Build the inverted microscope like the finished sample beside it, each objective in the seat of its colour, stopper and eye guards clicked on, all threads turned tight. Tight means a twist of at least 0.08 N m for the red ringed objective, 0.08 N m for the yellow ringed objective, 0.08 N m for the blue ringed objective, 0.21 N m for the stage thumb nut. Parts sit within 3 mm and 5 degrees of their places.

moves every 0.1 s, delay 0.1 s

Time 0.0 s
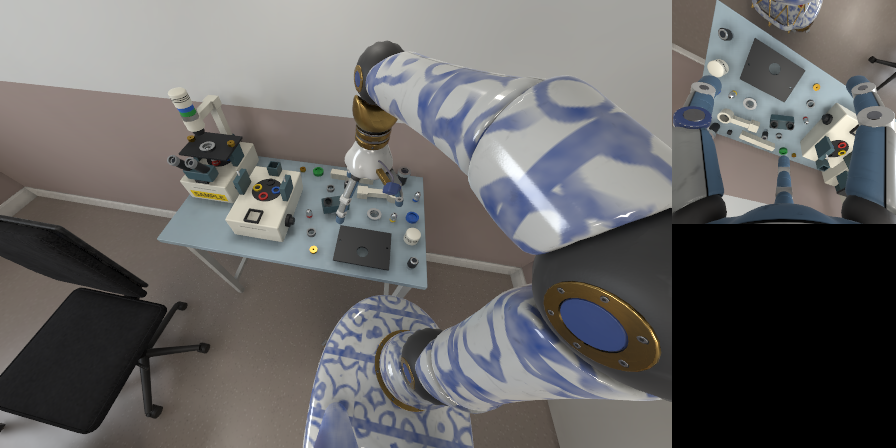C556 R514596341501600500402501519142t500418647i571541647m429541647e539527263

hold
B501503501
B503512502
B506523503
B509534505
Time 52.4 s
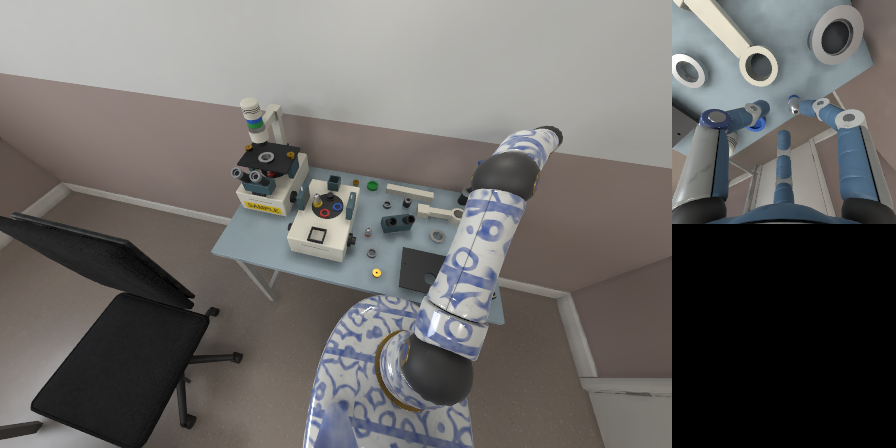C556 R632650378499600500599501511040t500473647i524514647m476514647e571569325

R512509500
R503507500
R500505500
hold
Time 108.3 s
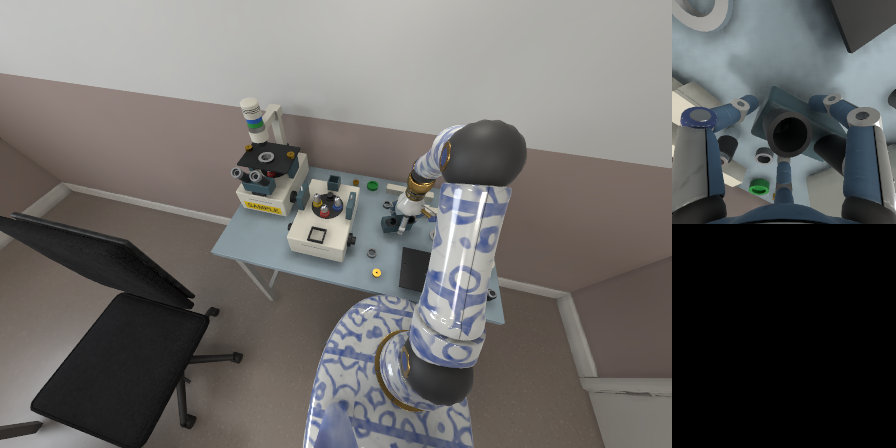C556 R560667372500600500401500486068t500458646i536521647m464521646e546548315

Rt500512500i489494500m500499500
Rt500512500i489494500m499500500
Rt500506498i491495497m510494498
Rt500520491i474485486m530483488
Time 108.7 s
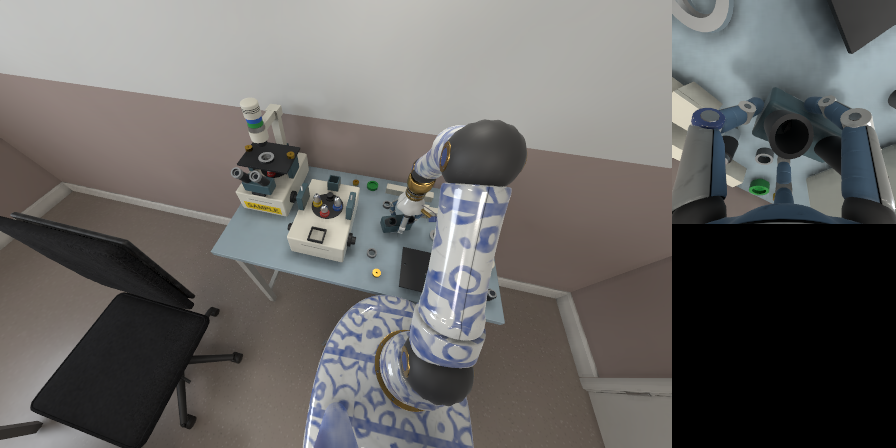C556 R560667372500600500401500486057t500467647i530517648m463521647e546548315

Rt500531482i460477471m543476475
Rt500534481i457477468m544477472
Rt500531483m543479473
hold
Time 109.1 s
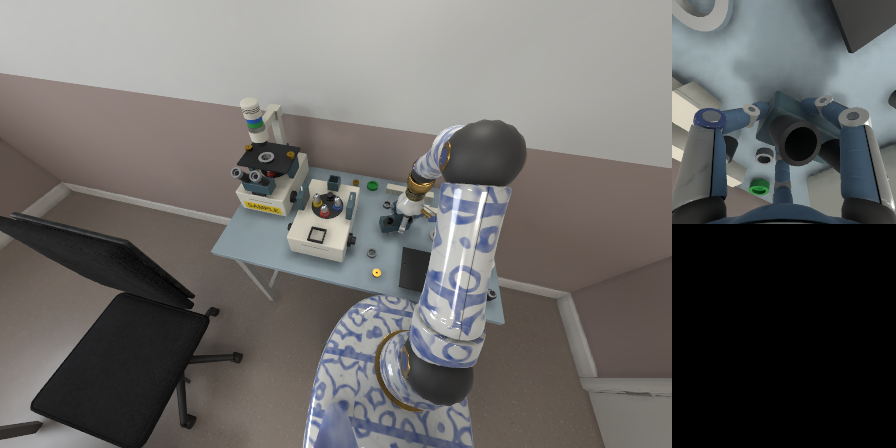C556 R560667372500600500401500486046t500473644i527514645m468515645e546548315

Rt500529485m543480473
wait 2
R500492500t500528485m544481473
R499483500
R498471498
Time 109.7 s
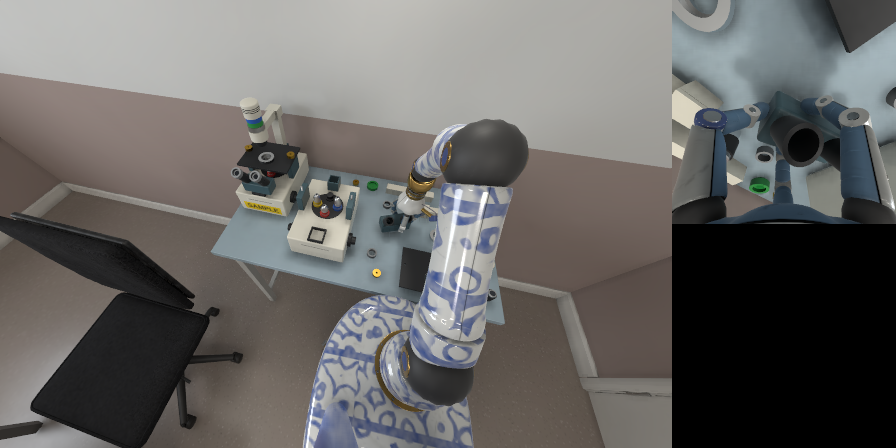C556 R560665372500600500401500486045t500474644i528514645m469516645e546548314

R495461495500501501500
R488462487500502501500
R481470479500503501500
R474479472500505501500t500527486i456480469m544481473
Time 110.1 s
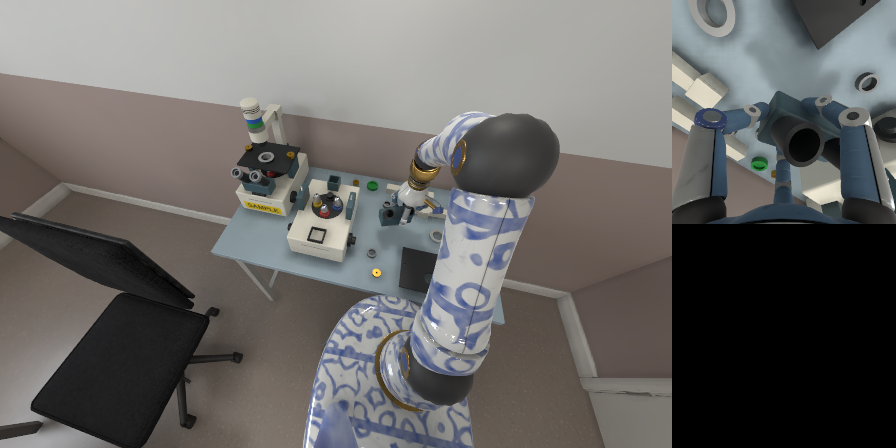C556 R556651368500600501401500488045t500474643i528513645m469516645e544541305

R468485467499506501500
R463487465499506502500
R460488467499507502500i456480467m544481472
R458488471499507502500
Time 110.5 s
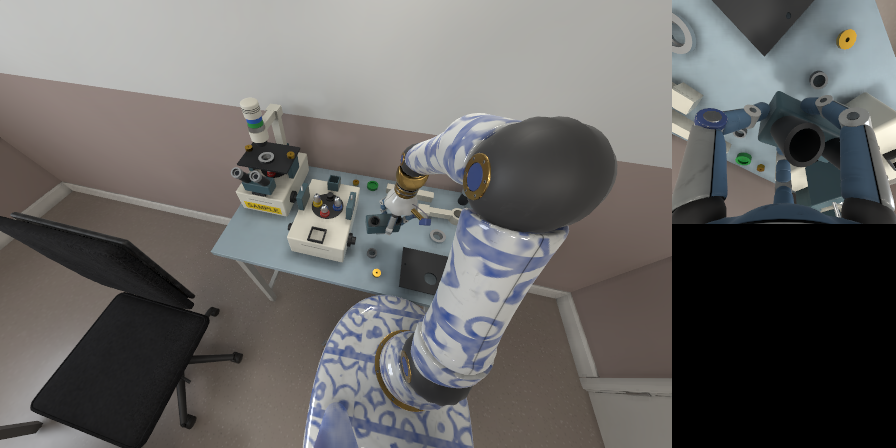C556 R541644354499600501400499497045t500474643i528514645m469517645e539533290

R456487476500507502500
R454487481500508502500
R452486487499508502500t500526487i455480467
R450486494499508503500
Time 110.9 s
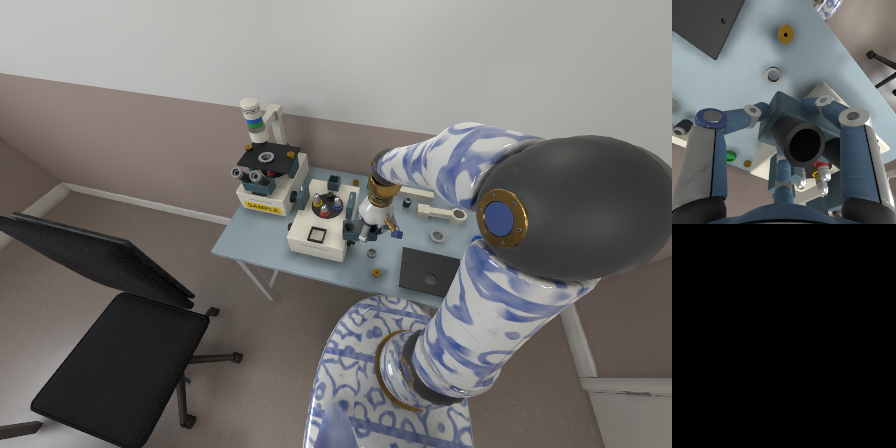C556 R522639344498600502400497509045t500474643i528514645m469517645e536529279

R450487500499508503500
R451487505499507502500
R454488508500506502500
R464494507500505502500t500525488i454480466m545481472
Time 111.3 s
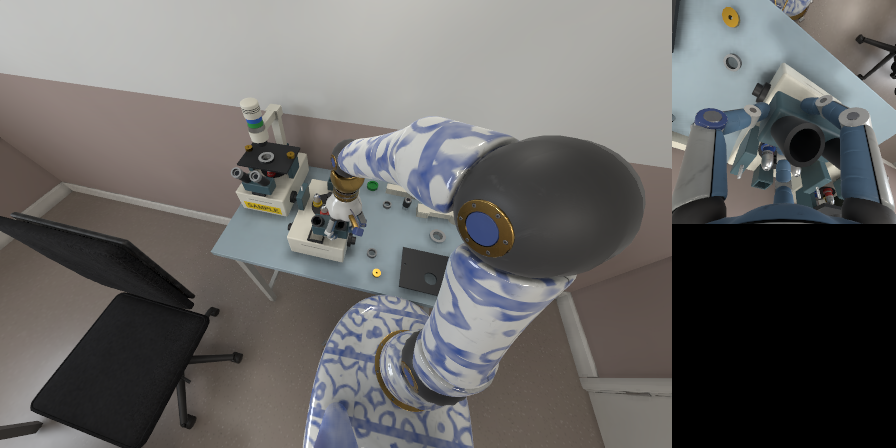C556 R500634345496600501402496520045t500474643i528514645m469517645e532530279

R476500505500504502500
R488503503
R497504501
R500502500
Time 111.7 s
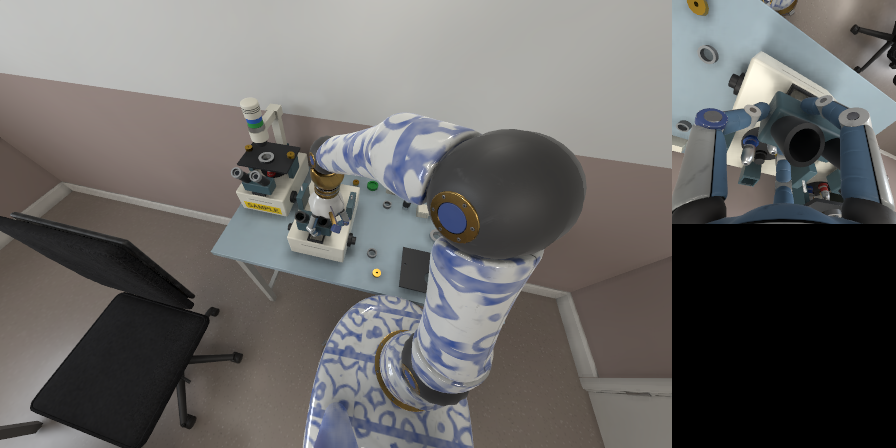C556 R491635347495600501403495525045t500474644i528514645m469517645e528532284

R500501500
R500500500500500501500t501524488i454480465m545481471
hold
hold
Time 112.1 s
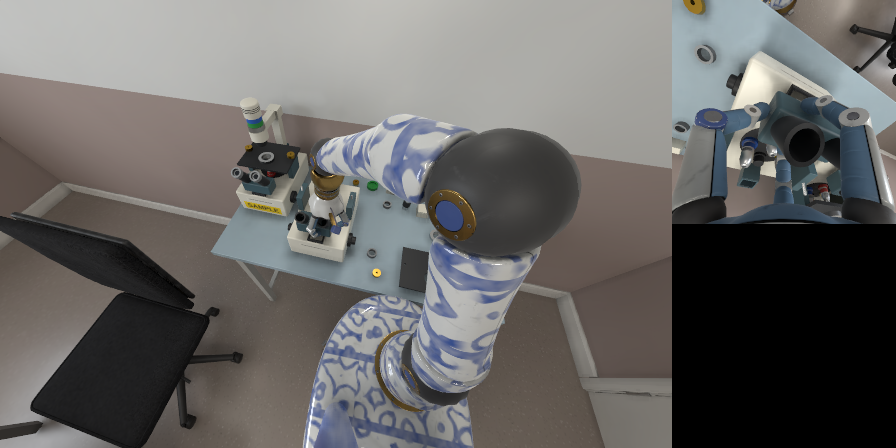C556 R491635347494600501403494525045t500474644i528514645m469517645e528532284

R500502499501500501500
R500506499t501523489i454481465m545482471
R501510498500500502500e495501502
R501512498e495501503
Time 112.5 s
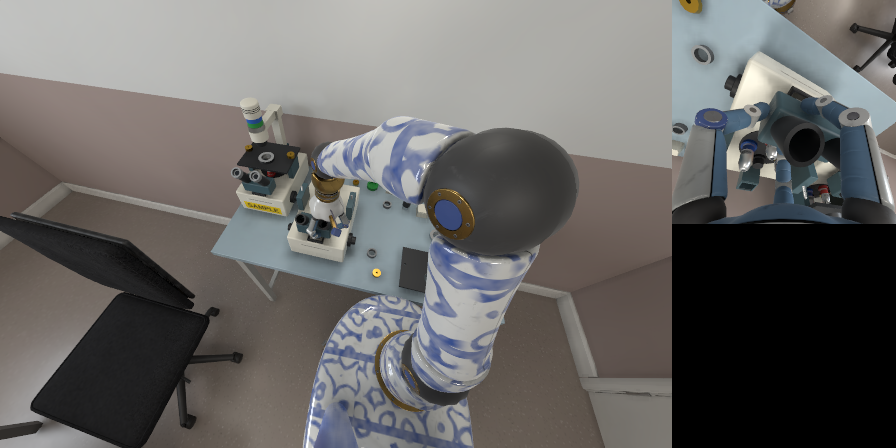C556 R491638347493600502403493525045t500474644i528514645m469517645e527532285

R500510498
R500507500
R499506500
R499505500t501522490i454482466m546482471
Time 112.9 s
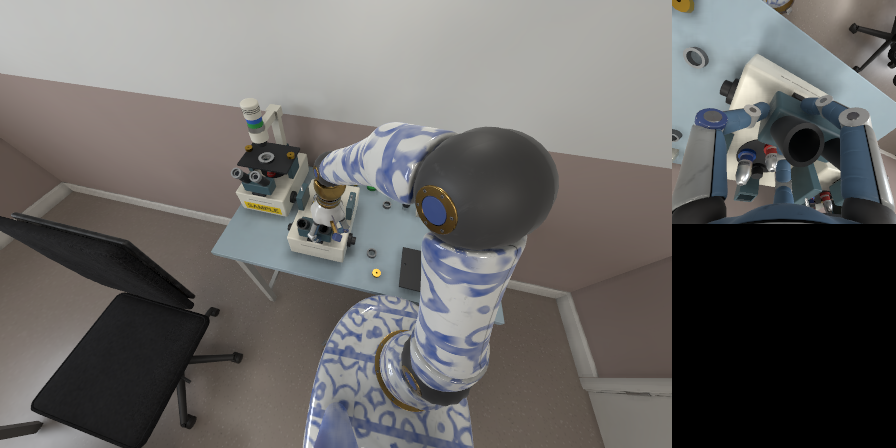C556 R491643346492600502403492525045t500474644i528514645m469517645e526533286

R500503499
R500503500
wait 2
R500501500
R500501500500500500500t501516493i463483477m535483481
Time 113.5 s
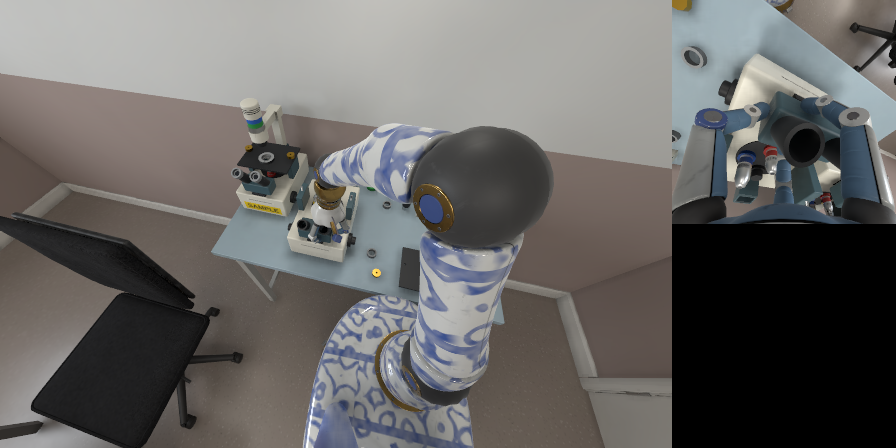C556 R491643347492600502403492524045t500474644i528514645m469517645e526533287

Rt500506498i485495495m514495496
Rt500499500i500500501m500500501
Ri500501500m499501500
Rt500499500i500501500m499501500
Rt500498500i501501500m499501500
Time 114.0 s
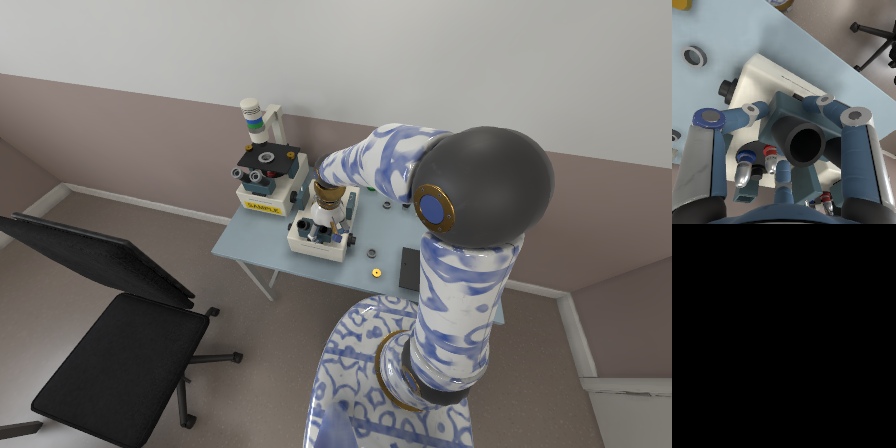C556 R491643347492600502403492524050t500472644i530514646m467518646e526533287

Rt500492501i504504500m496503500
Rt500484502i511509500m490507500
Rt500483502i512509500m489508501
Ri508506500m493505500
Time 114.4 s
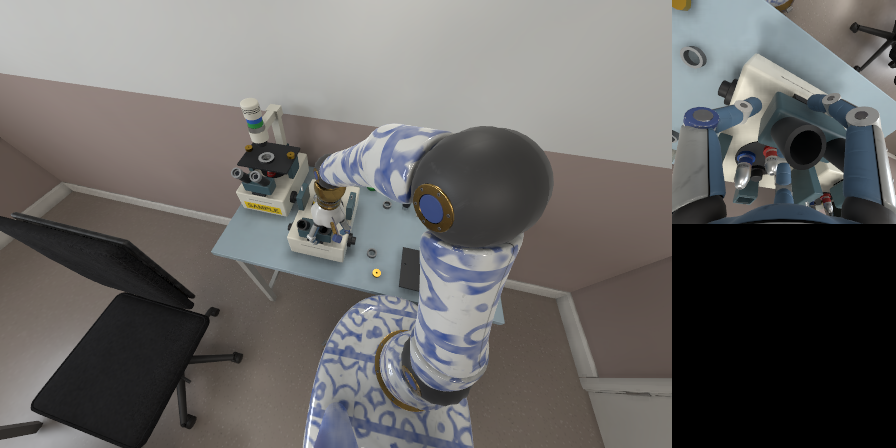C556 R491644347492600502403492524069t500460646i537520646m460522646e526533287

Rm499501500
Rt500498500m501499500
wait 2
R500493500
R500484500
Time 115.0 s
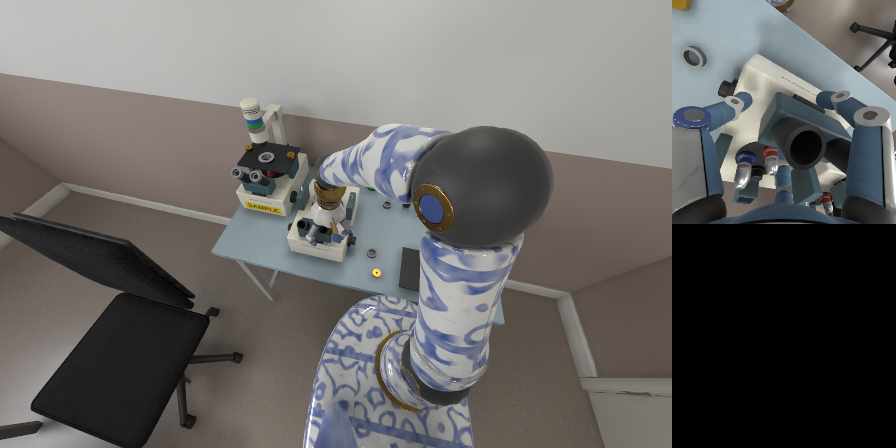C556 R491644347492600502403492524082t500452646i543524646m457524646e526533287

R500472499
R502463500
R508464499500502500500
R515473498499505500500t500497500i502502500m498501500
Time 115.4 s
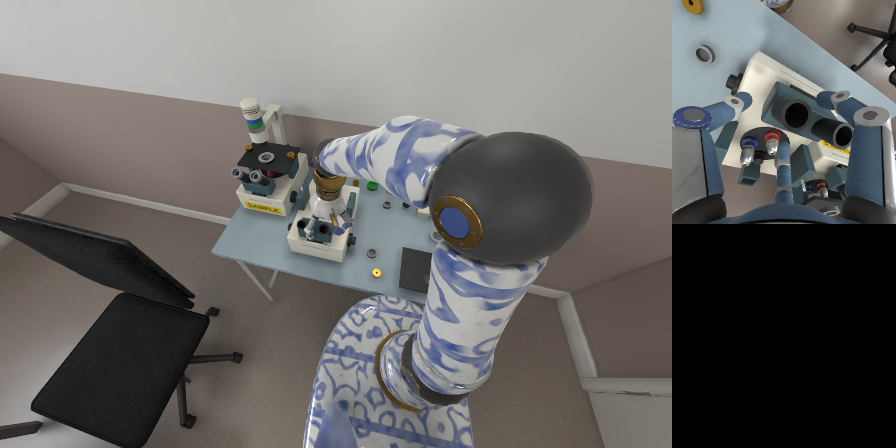C556 R491632346492600502403492524081t500452646i543524646m457524646e529531281

R526487496499508499500t500491500i507504500m493504500
R535500496499510499500t500487500i511507500m489507500
R542510495499512499500
R546516494499514498500
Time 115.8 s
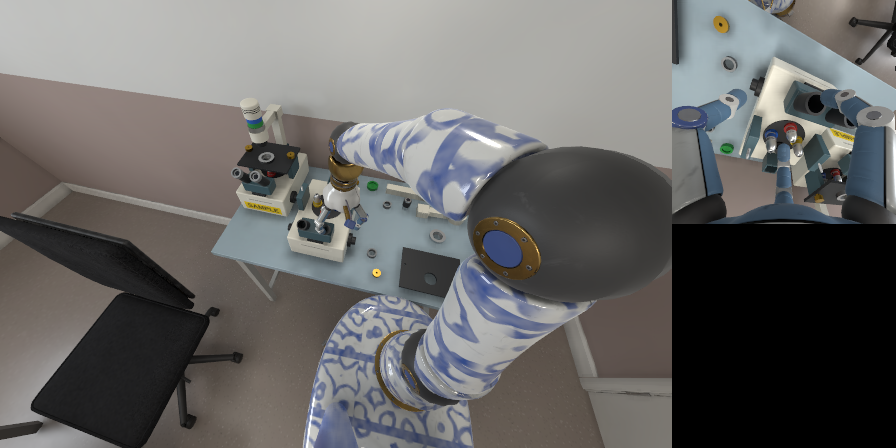C556 R502626345493600502407492535097t500443646i549528646m451528646e534529275

R547518494499515498500i502501500m498501500
R546518494499515498500
R547518493499514498500
R547517493499514499500
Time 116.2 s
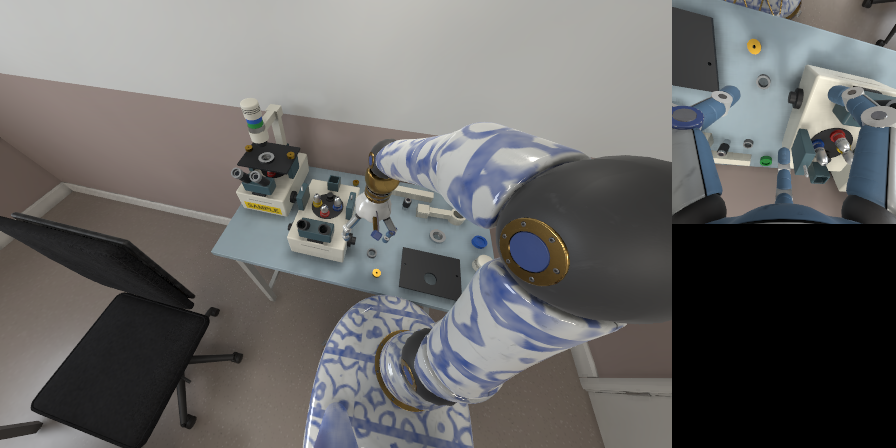C556 R523633342495600502417495555108t500438646i554531646m446531646e537528272

R547517494499515499500
R547518494499514498500
R547518494499514498500
R546518494499514498500
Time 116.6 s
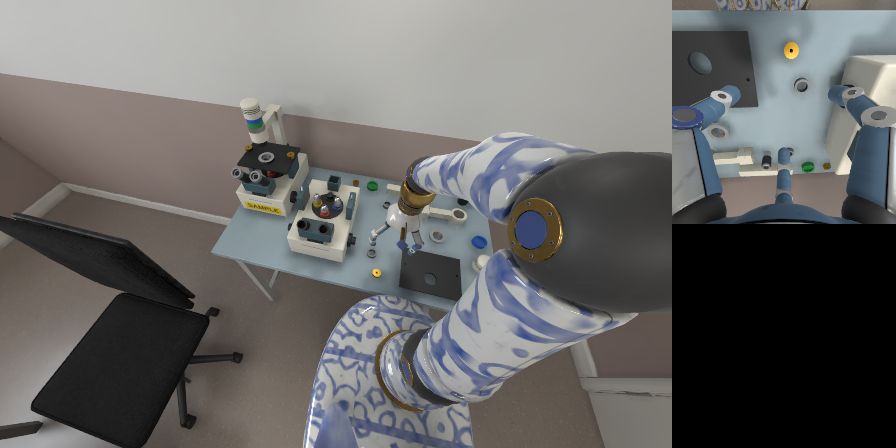C556 R544641339496600502430496572108t500438646i554531646m446531646e540528274

R542519494500513498500
R536519495500512498500
R525520497500508498500
R514520499500504499500
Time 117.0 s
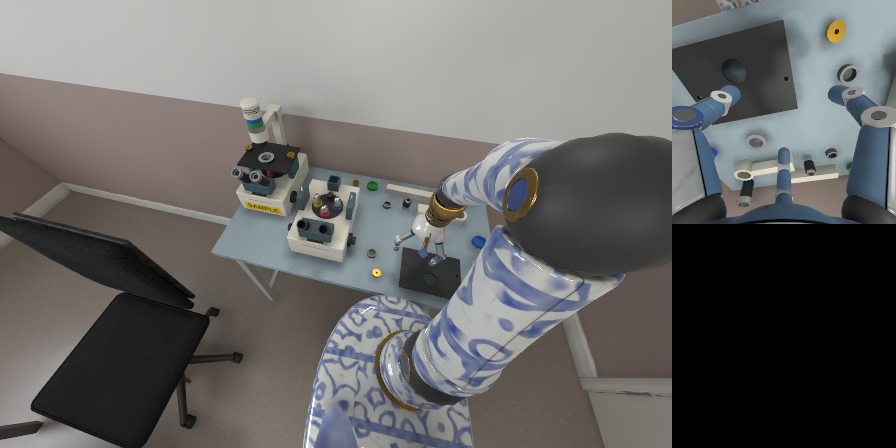C556 R563651336499600501448498585108t500438646i554531646m446531646e543531283

R505515499
R501509499
R500504500500500499500
R500502500
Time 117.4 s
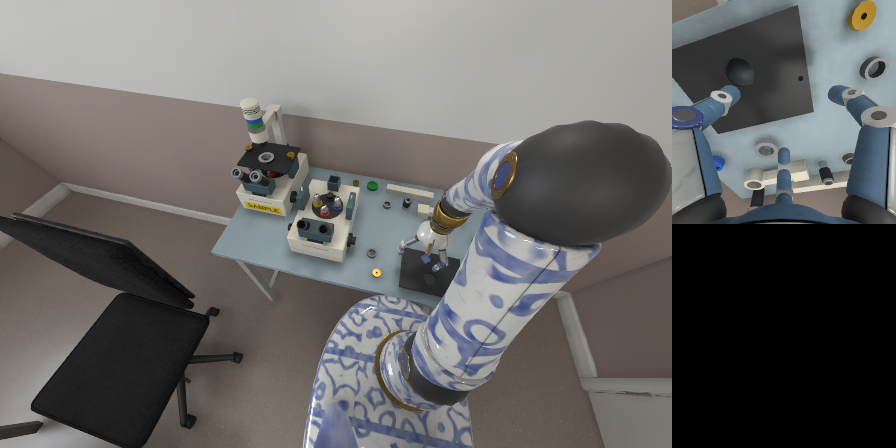C556 R566656336499600501449498586108t500438646i554531646m446531646e544532287

R500501500
R500501500
hold
hold
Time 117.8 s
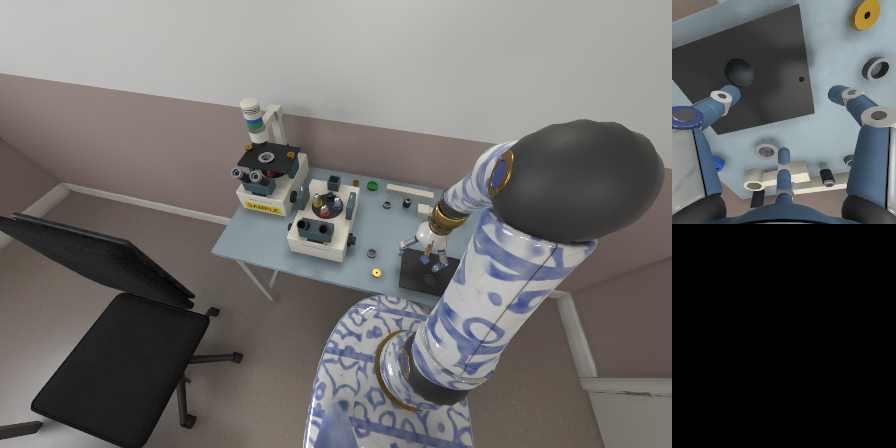C556 R566657336500600501449499586108t500438646i554531646m446531646e544532287

hold
R500505499
R500512499
R499519499
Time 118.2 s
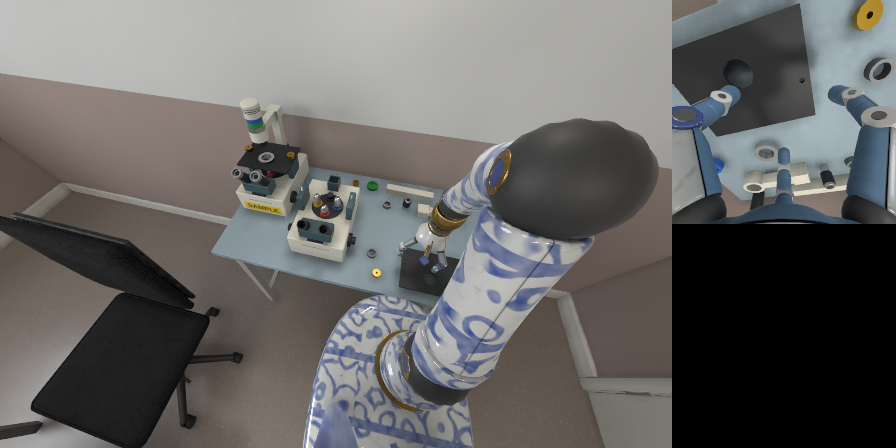C556 R566659335500600501449499586108t500438646i554531646m446531646e544532288

R499523498
R500522499
R500519499
R500512500
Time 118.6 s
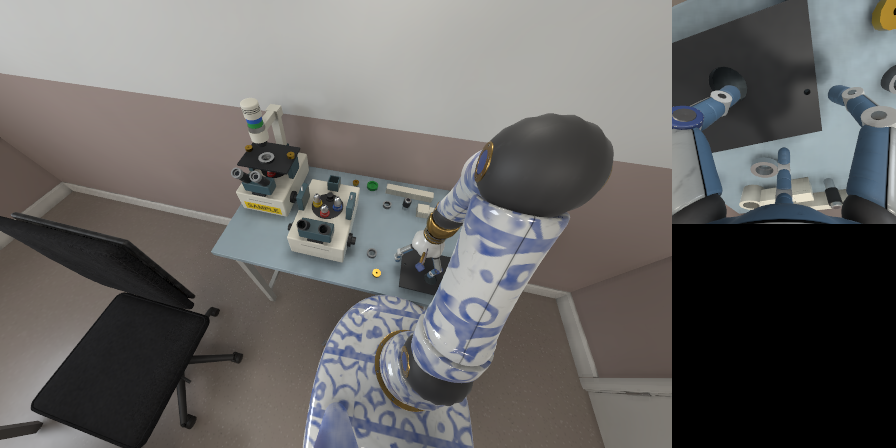C556 R565670335499600501449499586108t500438646i554531646m446531646e546537298

R500506500
R500503500
R500502500
R500501500
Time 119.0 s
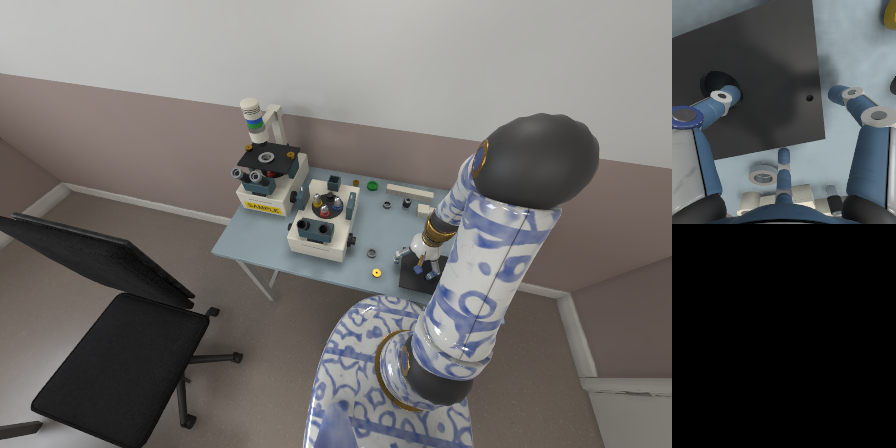C556 R565671335499600501449499586108t500438646i554531646m446531646e547537299

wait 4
R500500500t500501500i499499500m501499500
hold
Rt500507500i495497500m505497500
R500500500t500512500i490494500m510495500
Ri489494500m511494500
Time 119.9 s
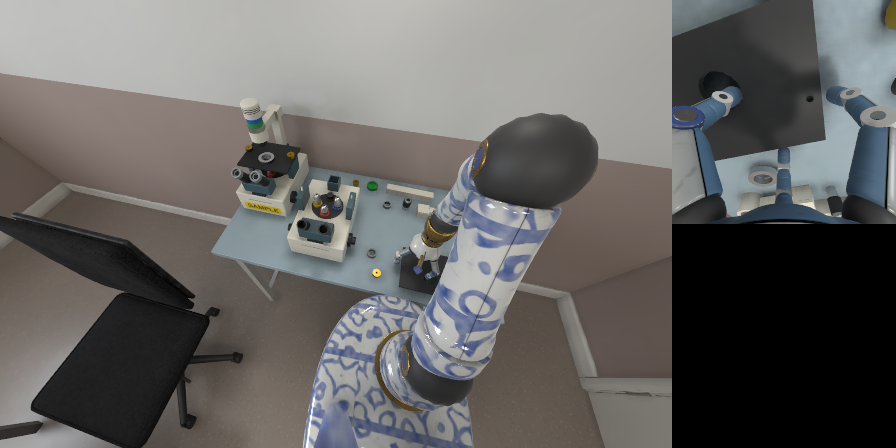C556 R565672335499600501449499586100t500443646i551529646m449529646e547538300

Rt500506500i490494500m510494500
Rt500500501i491495500m509495500
Rt500517499i471483494m528483494
Rt500534492i455474482m545474482
Rt500540488i451473476m549473476
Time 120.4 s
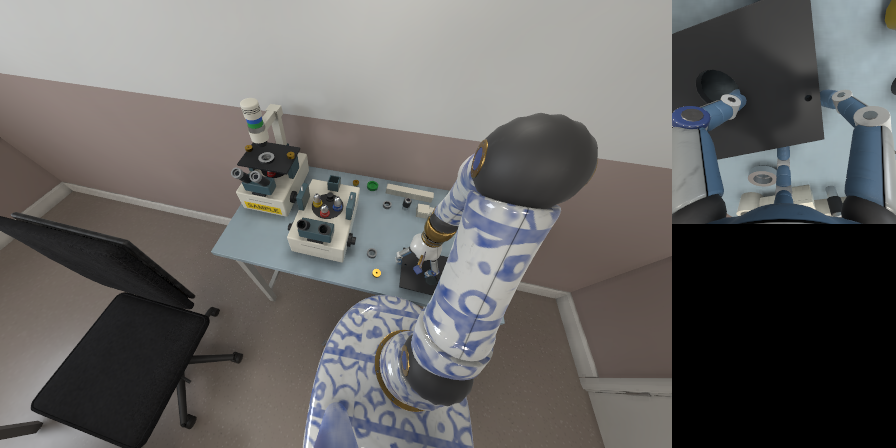C556 R565672335500600501449499586086t500447647i544524647m456524647e547538300

Ri452473477m548473477
R500500500
Rt500537490i453472477
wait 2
R500493500
R499484501
R495473503
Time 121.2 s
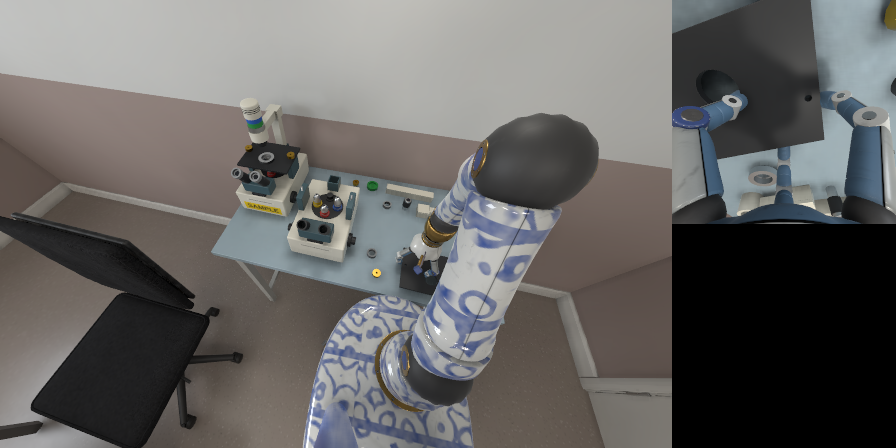C556 R565671335499600501449499586084t500449646i543525646m457525646e547537299

R490463508
R482461514i453471477m547471477
R475465520
R469469524
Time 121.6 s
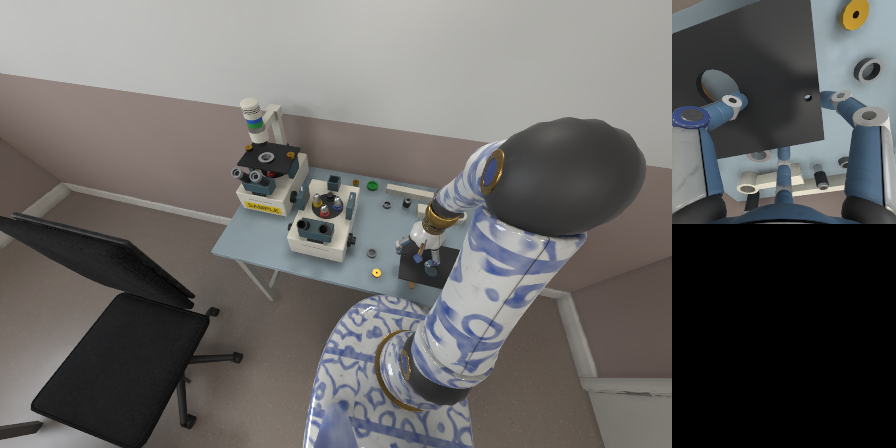C556 R561657339499600502449498586084t500449646i543524646m457525646e542532288

R466471526499499500500
R465471527
R465472527
R465472527e486503506
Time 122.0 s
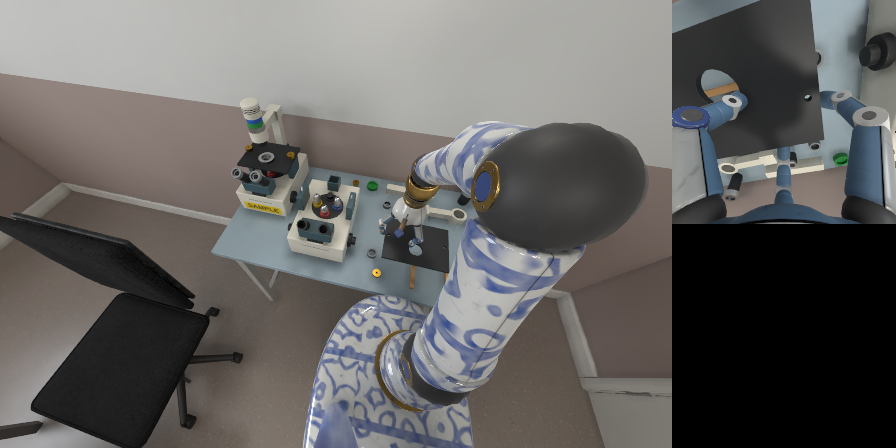C556 R546644350499600501449499586084t500449646i543524646m457524646e538531285

R465472527i454470477
R464471527
R465472527
R466472527
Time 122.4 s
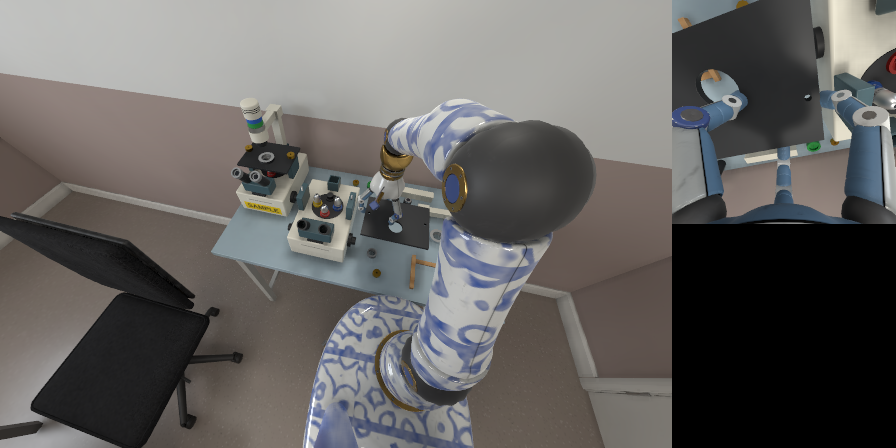C556 R531632362499600501449499586084t500448646i543524646m457524646e533533288

R466472526m546471478
R468476524
R472482521
R481495515
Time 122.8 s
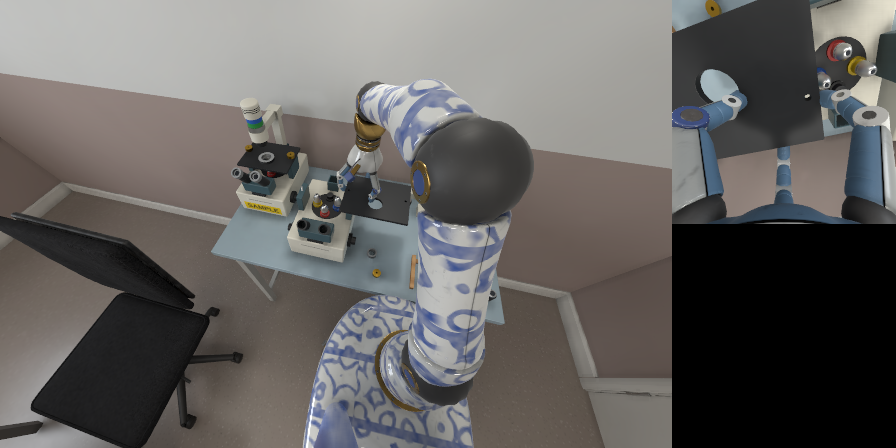C556 R516620374499600501449499586084t500448646i543524646m457524646e528536295

R490506508
R497509503
R499507500i454470477m545470477
R500504500
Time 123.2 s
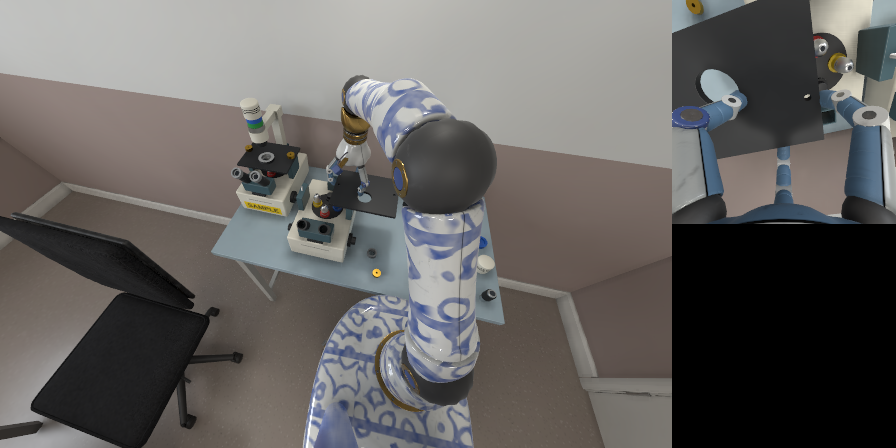C556 R510622378499600502449498586084t500448646i543524646m457524646e525539299

R501501499
R501500499499500499500
hold
hold
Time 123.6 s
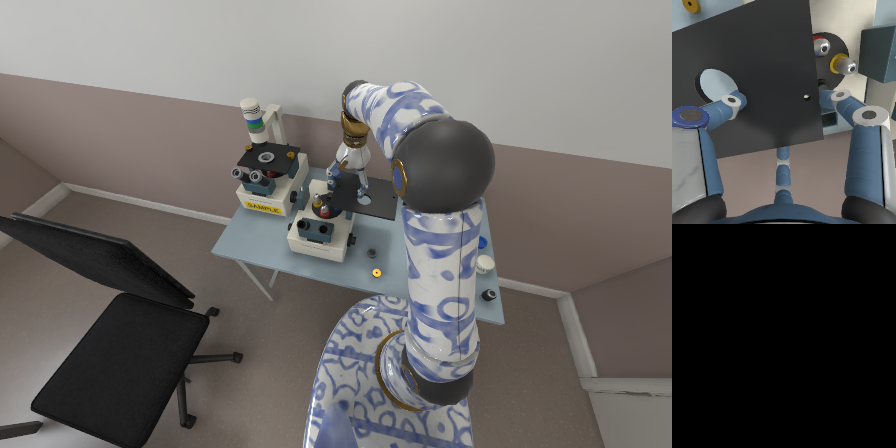C556 R510623378499600501449498586084t500448646i543523646m457523646e525539300

hold
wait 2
R493499502
R485499504499500499500
R477500505
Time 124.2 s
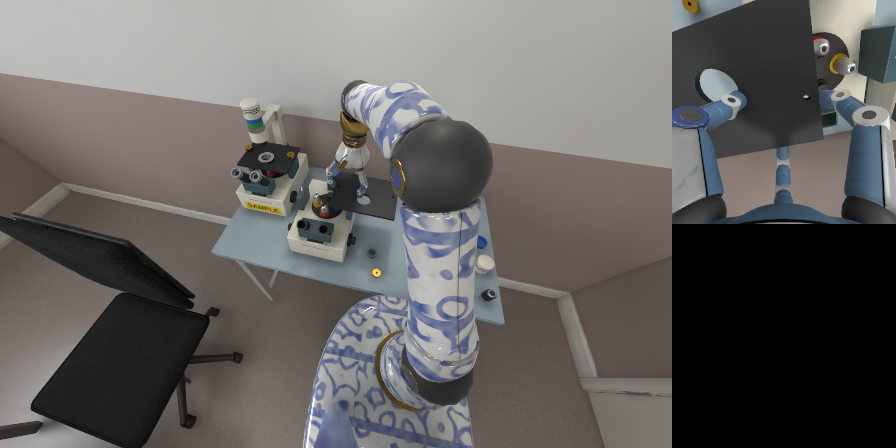C556 R508623379499600501449499586084t500448646i543523646m457523646e523540301

R471500507499499499500
R468500508i455470478m545471478
R468501508499500499500
R468500507
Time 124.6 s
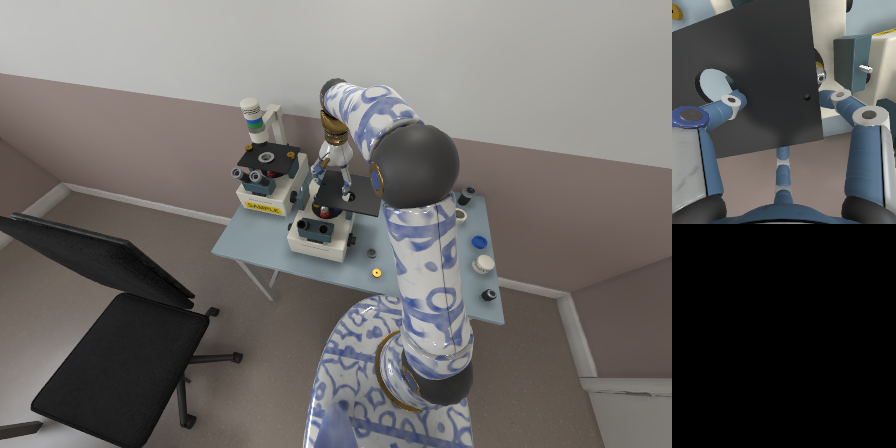C556 R497624382500600500449500586084t500448646i543523646m457523646e519544305

R468501507
R471503506
R477505506
R487508503
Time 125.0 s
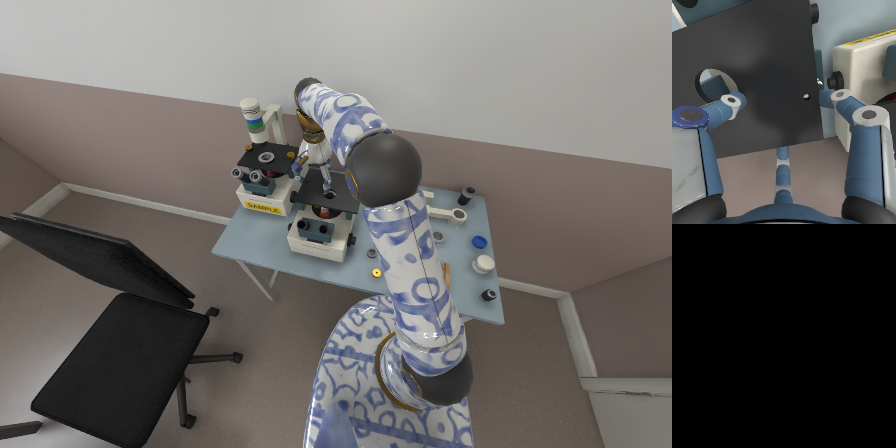C556 R482626385500600500449500586084t500447646i543523646m457523646e511552311

R497509500499500499500
R501506500
R501503500
hold
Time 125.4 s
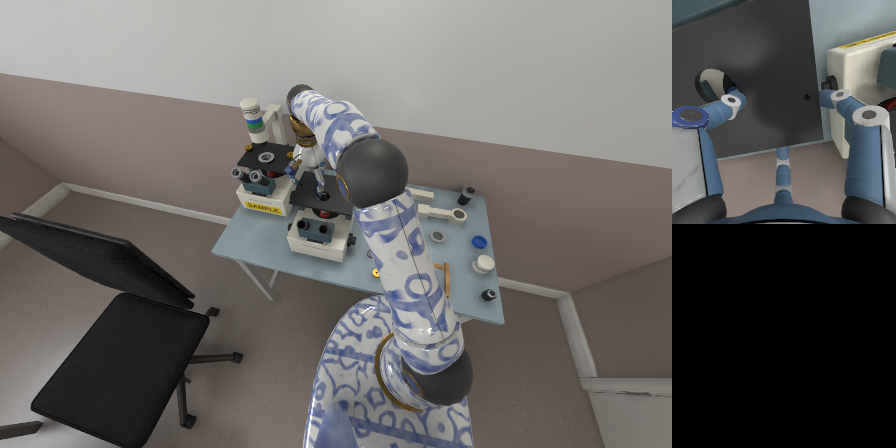C556 R480629386501600500449501586084t500447646i543523646m457523646e510553312

R501499499
Rt500539489i456470478m544470478
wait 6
R501500499
R501503499
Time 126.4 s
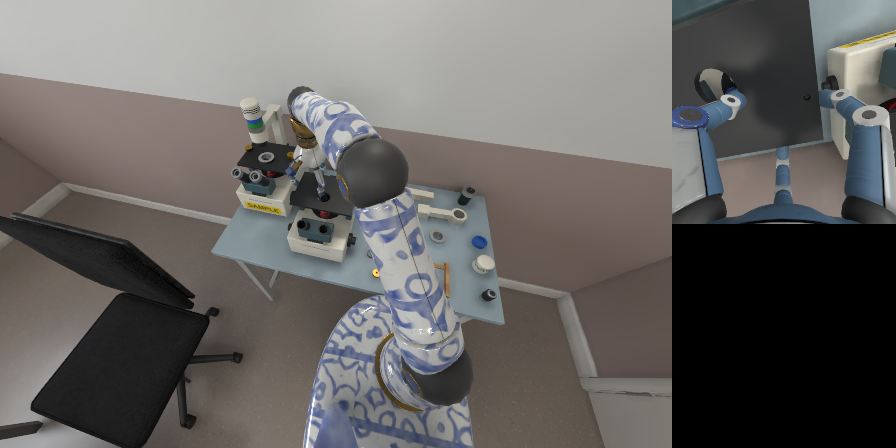C556 R480630386501600500449500586084t500447646i543523646m457523646e510553312

R501506499
R501508499
R501506499
R501504499
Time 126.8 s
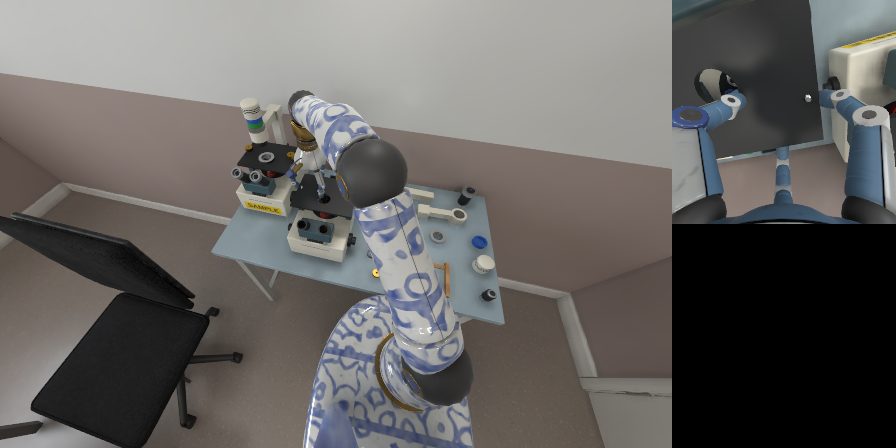C556 R480633386501600500449501586084t500447646i543523646m457523646e510553312

hold
Rm543470479
hold
hold
R501500499500500500500t500520497i476483494m524483494
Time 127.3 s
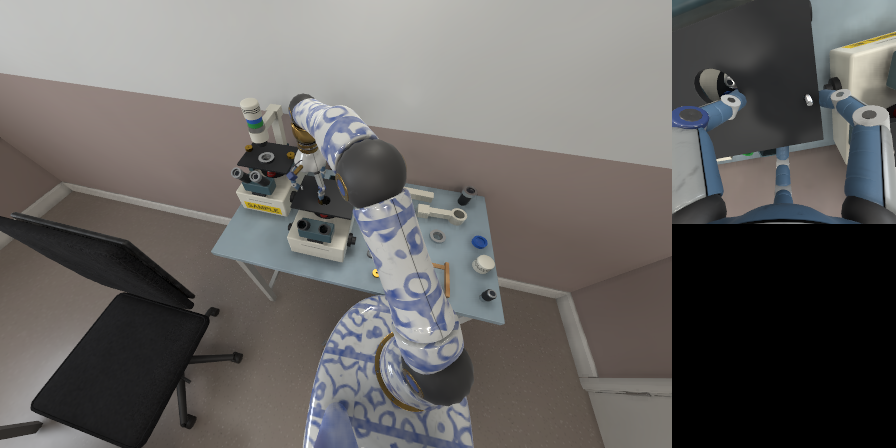C556 R480634386501600500449500586084t500447646i543523646m457523646e510554312

Rt500499500i500500501m500500501
Ri501500500m499500500
Rt500499500i501500500m499500500
R500500499t500499500i501500500m499500500
Rt500498500i501500500m499500500
Rt500492500i508505500m492505500
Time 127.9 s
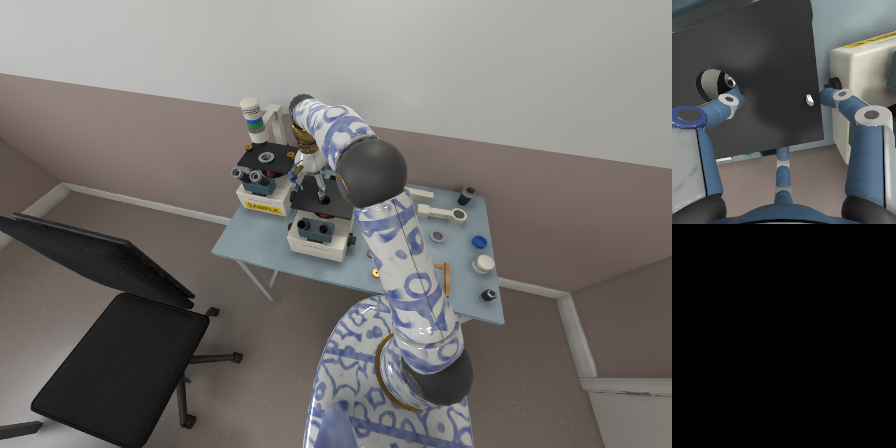C556 R480634386501600500449500586090t500445646i546525647m454525647e510553312

Rt500491500i510507499m490507499
Rt500495500i506505499m493505499
Rt500501500i502502500m498502500
Rt500502500i499500500m501500500
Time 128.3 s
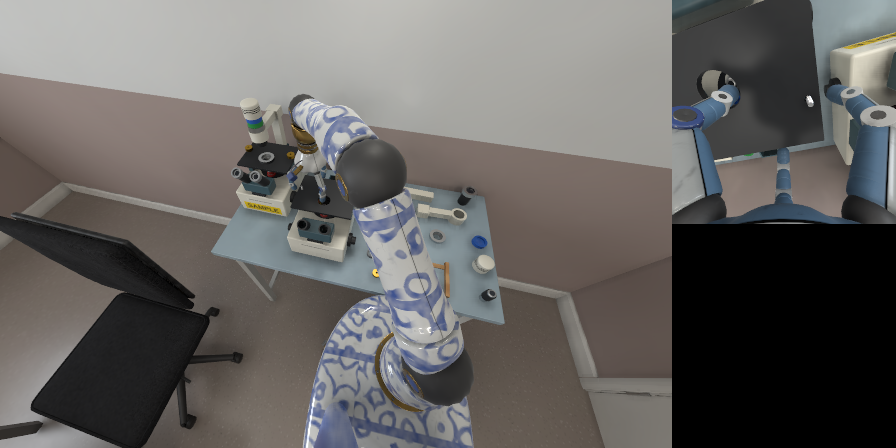C556 R480634386501600500449500586109t500437646i554530646m446530646e510554312

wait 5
R500500501
hold
hold
hold
R500493499
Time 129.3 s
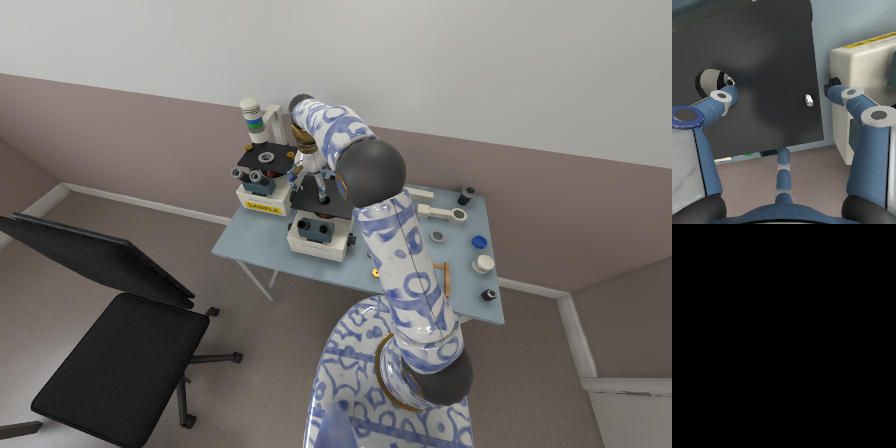C556 R480634386501600500449500586107t500439646i553530646m446530646e510554313

R500484500
R501471500
R503461500
R509463498500502500500
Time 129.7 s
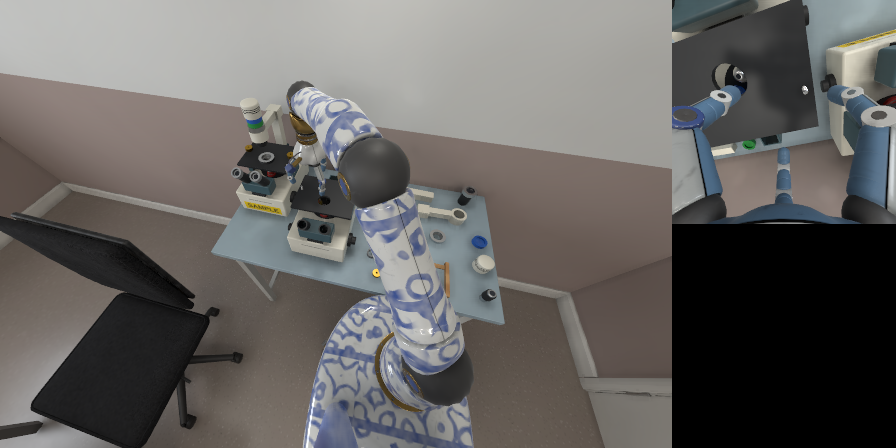C556 R480625386501600500449500586107t500439646i553530646m446530646e511553312

R517472496500505500500
R528486494500508500500
R537499492500511500500t500502500i496498500m503499500
R544508491500513500500t500508500i492496500m508496500e514484484
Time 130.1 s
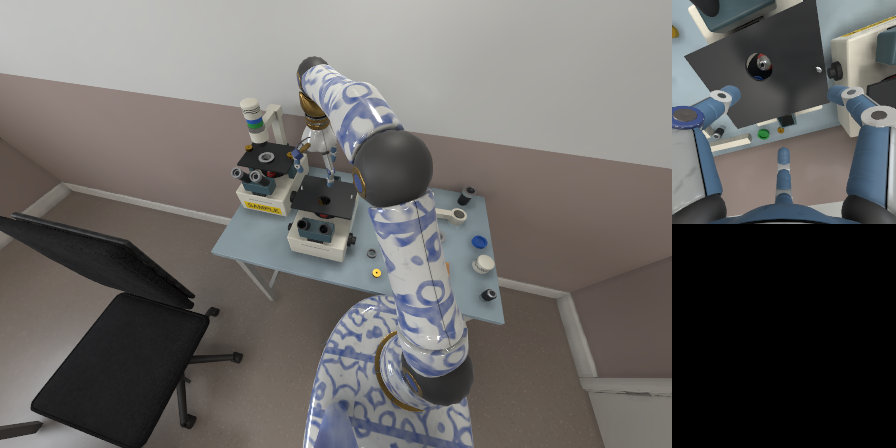C556 R490615384500600500457500590107t500439646i553530646m446530646e515547308

R547512490500514500500t500511500i489494500m511494500
R548514489500514500500t500509500i489494500m511494500
R550514489499514499500t500506500i495497500m505497500
R549514490499514499500t500504500i496497500m504497500
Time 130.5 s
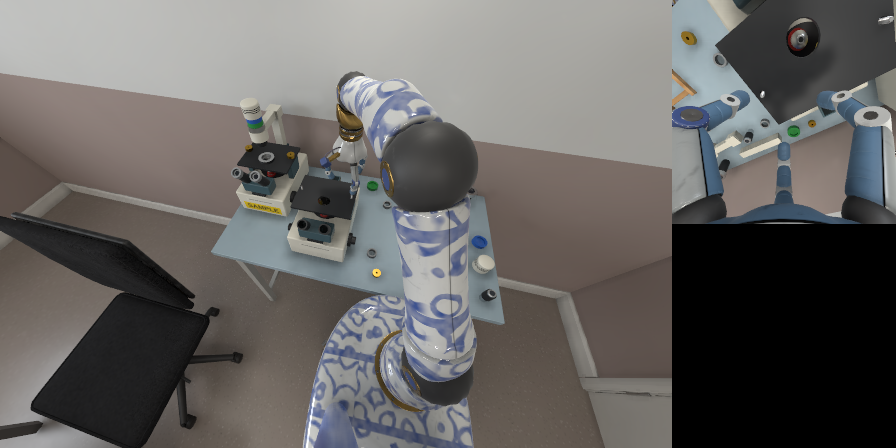C556 R511621379500600500477500597082t500450646i542524646m458524646e522541301

R549514490500515500500t500504500i497498500m504498500
R549514489500515500500t500504500
R549514489500514499500t500509499i488493498m512493498
R548514490500514499500t500502500i499500500m501500500
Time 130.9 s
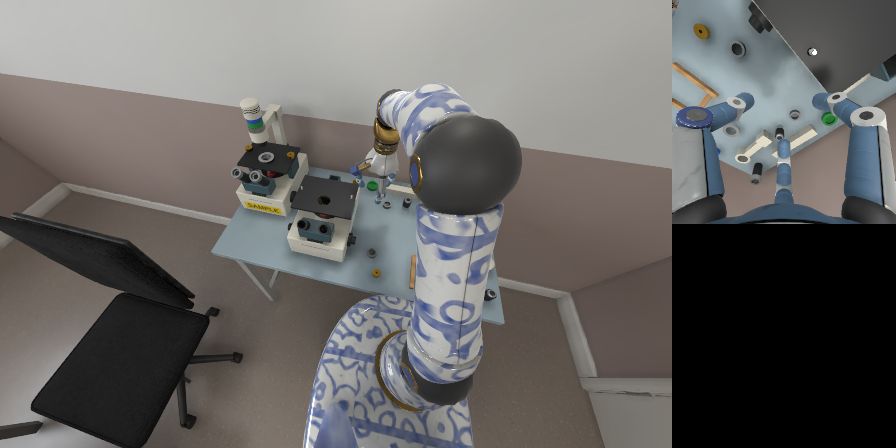C556 R532627375500600500499500600073t500455646i538522646m462522646e529537298

R548513490500514500500
R548513490500514500500i505503501
R549514490500514500500
R548514490500514499500
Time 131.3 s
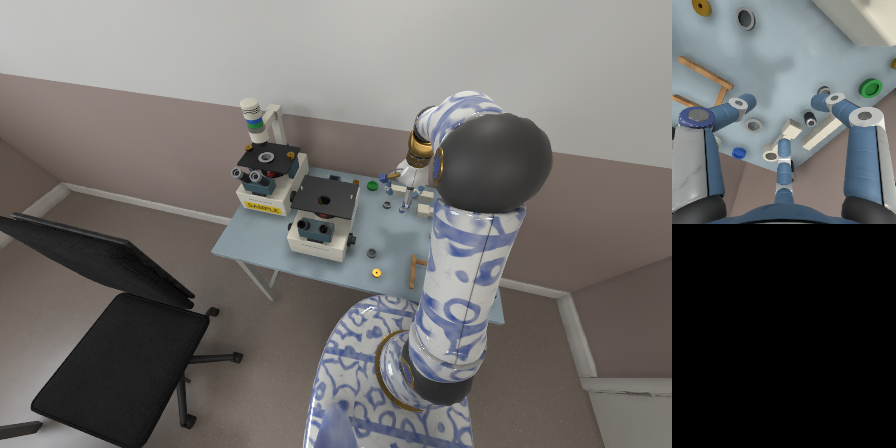C556 R554633370500600500521500598071t500456646i537522646m463522646e535537298

R549514490500514499500
R549514489499514500500
R548515490500514500500e511507513
R544518491500513499500
